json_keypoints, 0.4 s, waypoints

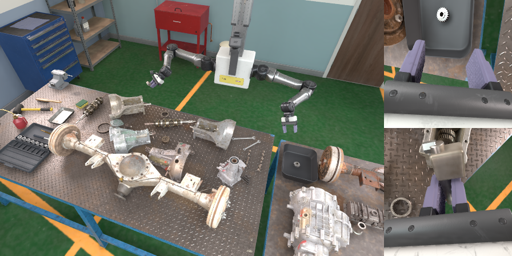R 322 -639 254, 44 -63 -64, -63 -72 27, 13. L 506 511 226, 55 32 -77, -18 -85 -49, 62. Base. Camera 1893 183 1473, -68 -20 -70, -29 96 1
{"right": {"points": [268.8, -563.4, 331.1, 332.3, -626.9, 249.8, 311.4, -650.8, 258.8]}, "left": {"points": [440.0, 472.3, 318.4, 498.6, 475.6, 206.0, 513.6, 545.8, 245.9]}, "base": [0.0, 0.0, 0.000]}

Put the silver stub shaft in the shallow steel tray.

{"right": {"points": [268.9, -564.4, 332.2, 328.5, -632.8, 252.9, 315.9, -647.3, 258.4]}, "left": {"points": [440.4, 471.0, 318.0, 499.1, 474.3, 205.5, 514.0, 544.5, 245.4]}, "base": [-4.3, -88.0, 0.055]}
